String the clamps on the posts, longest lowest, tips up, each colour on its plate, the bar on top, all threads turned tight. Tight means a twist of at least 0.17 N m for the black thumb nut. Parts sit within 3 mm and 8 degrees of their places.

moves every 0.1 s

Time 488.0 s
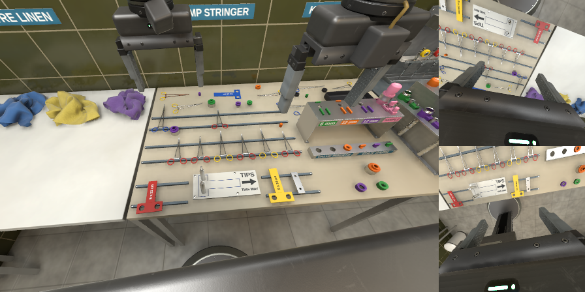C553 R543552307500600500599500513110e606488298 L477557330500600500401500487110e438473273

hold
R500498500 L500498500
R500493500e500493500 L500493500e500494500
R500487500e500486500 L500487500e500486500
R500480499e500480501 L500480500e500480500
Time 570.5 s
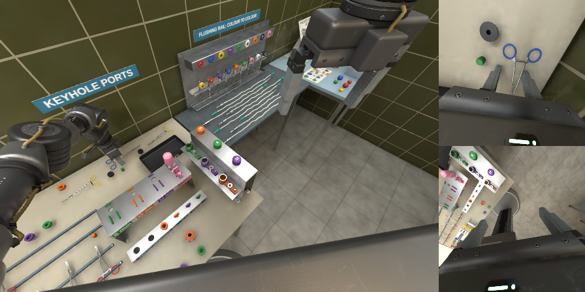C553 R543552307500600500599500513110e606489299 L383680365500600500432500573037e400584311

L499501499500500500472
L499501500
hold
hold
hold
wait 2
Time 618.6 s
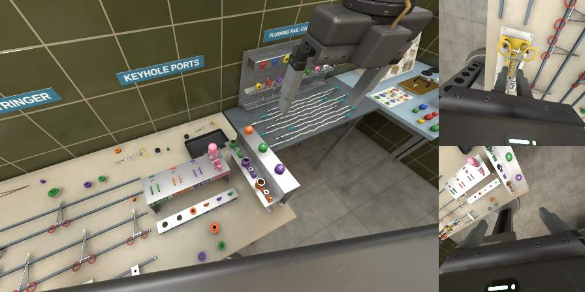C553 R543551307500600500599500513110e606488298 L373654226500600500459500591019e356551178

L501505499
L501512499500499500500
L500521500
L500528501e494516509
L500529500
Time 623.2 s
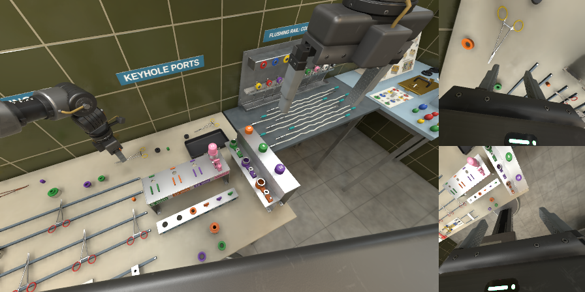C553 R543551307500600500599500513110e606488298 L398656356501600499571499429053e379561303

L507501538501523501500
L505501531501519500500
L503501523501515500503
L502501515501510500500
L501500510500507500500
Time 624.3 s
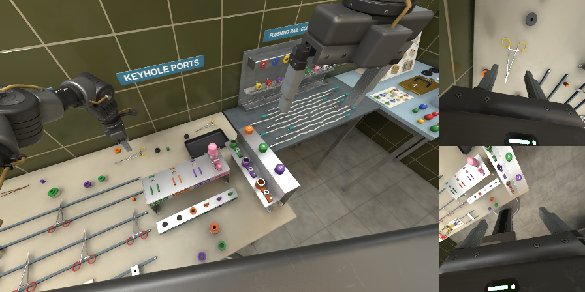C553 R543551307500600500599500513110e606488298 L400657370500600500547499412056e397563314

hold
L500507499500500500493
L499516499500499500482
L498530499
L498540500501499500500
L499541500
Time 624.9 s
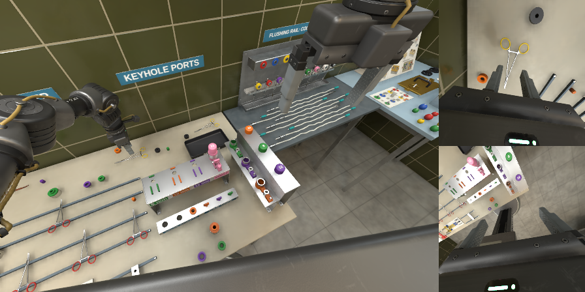C553 R543551307500600500599500513110e606488298 L400668370500600500548500412038e401571314

L499534500
L500524500
L500515500
L500506501
hold
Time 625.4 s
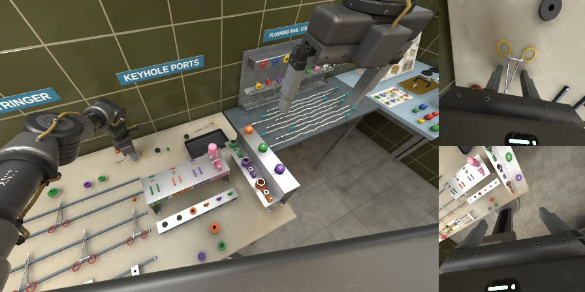C553 R543551307500600500599500513110e606488298 L399679370500600500548500412038e407580315

hold
hold
L500501500500500500478
hold
hold
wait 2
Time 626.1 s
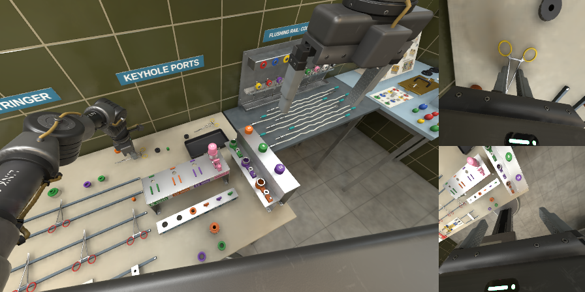C553 R543551307500600500599500513110e606488298 L399679370500600500548500412019e407580315

hold
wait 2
L500494500
L500484500
L499467500
L499453497500498500500
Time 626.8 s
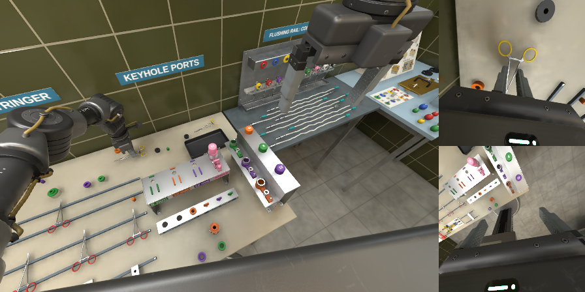C553 R543551307500600500599500513110e606488298 L400675370500600500548500412019e402574314

L498445488500493500500
L497447476499486500500
L494463464499478500500
L492482455500472500500
L490495450500470500500e454497465
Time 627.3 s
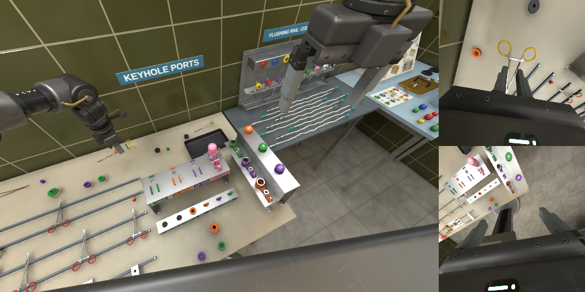C553 R543551307500600500599500513110e606488298 L397652357499600501571501430019e379559303

L491500449500469499500e460495465
L492501449499468499500
L492502448499468499500
L492502448499469500500
L491501449499469500500
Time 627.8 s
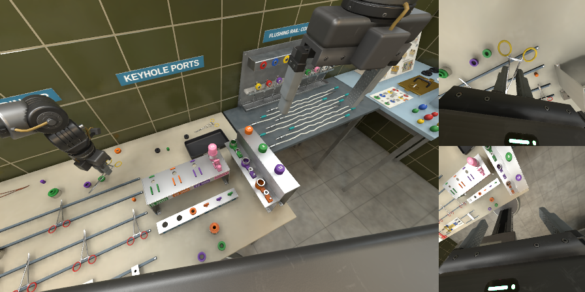C553 R543552307500600500599500513110e606489299 L392652331499600501597501478019e361559285

L492501449499469499500
L491502449499468499500
L492501450500469500500
L492501450500469500500
L492501449500469500500e484498460
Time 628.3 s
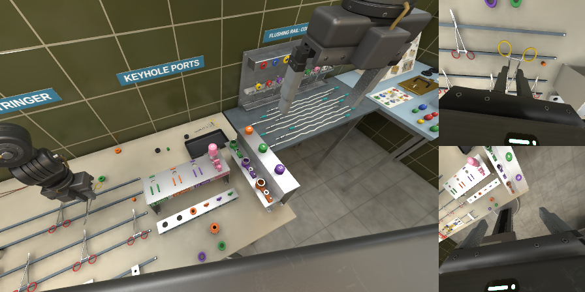C553 R543552307500600500599500513110e606489299 L388653307500600500596500527019e349562264

L491501449499469500500
L492500451499469499500
L492501450499469499500
L492501449500469500500
L491501449500469500500
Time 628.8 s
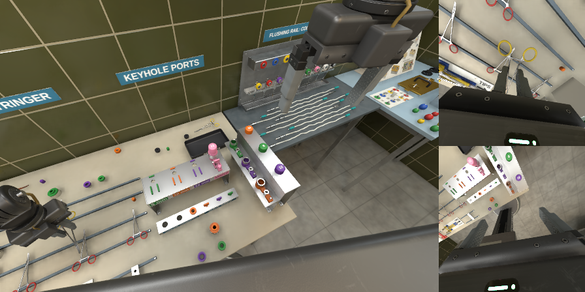C553 R543551307500600500599500513110e606488298 L383653279500600500563500578019e343560241

L492501450499469500500
L492501450499469500500
L492501450500469500500
L491501449500469500500
L491500450500470500500
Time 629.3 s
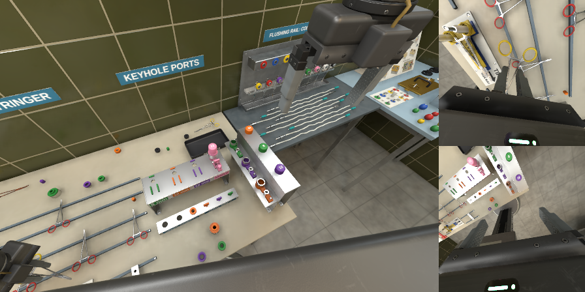C553 R543551307500600500599500513110e606488298 L378653253500600500512500599019e343558211

L492500452499471500500
L493500455499473500500e519489445
L494501461500476500500
L495501469500480500500
L496500475500485500500
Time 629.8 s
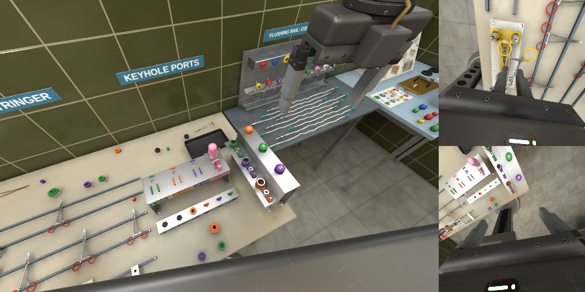C553 R543551307500600500599500513110e606488298 L375654233500600500469500595019e352552185

L497500483500490500500
L498500490500494500500
L499500496500497500500
hold
hold
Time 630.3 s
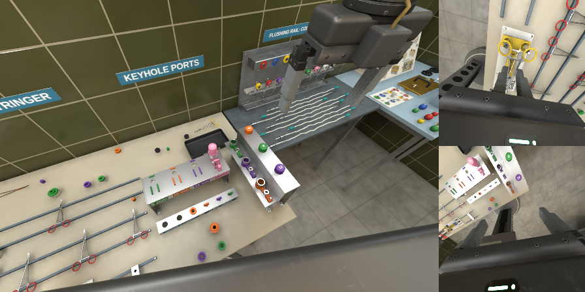C553 R543551307500600500599500513110e606488298 L374654226500600500456500590019e356550178

hold
L500505500
L499511500500499500500
L499520501e495513506
L500526501e494515508
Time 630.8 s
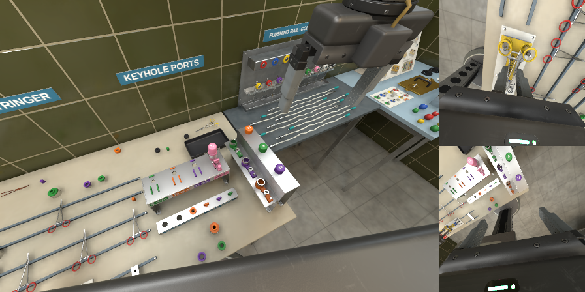C553 R543551307500600500599500513110e606488298 L373659227500600500456500590019e354552180

L500527500e495514509
L500523500e494511508
L500516500
L501510500
hold
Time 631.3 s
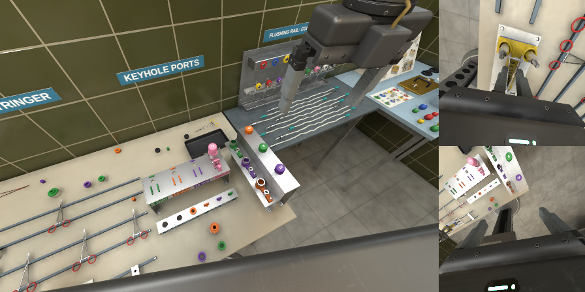C553 R543551307500600500599500513110e606488298 L374669226500600500456500590019e352558184

L500501500500500500512
hold
hold
hold
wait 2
L501493500
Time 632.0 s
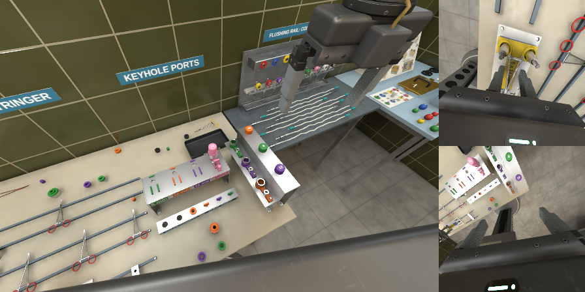C553 R543551307500600500599500513110e606488298 L373669226500600500456500590031e352558184

L500484501500500500509
L500471503500502500500
L499461507500505500513
L497464517499511501500e497489507
L495475529499519502500e488500524
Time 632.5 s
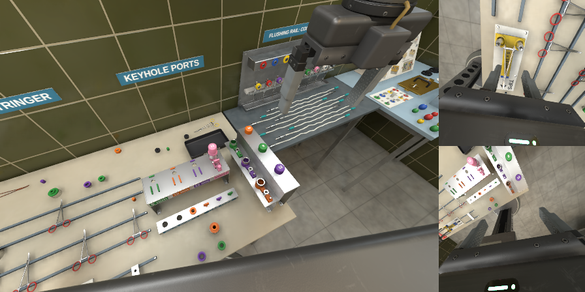C553 R543552307500600500599500513110e606488299 L373655230500600500463500593044e353552183

L492488541499525502500
L490497546499529502500
L490500549500530502500
L491501548500530502503
L492501547501530503500
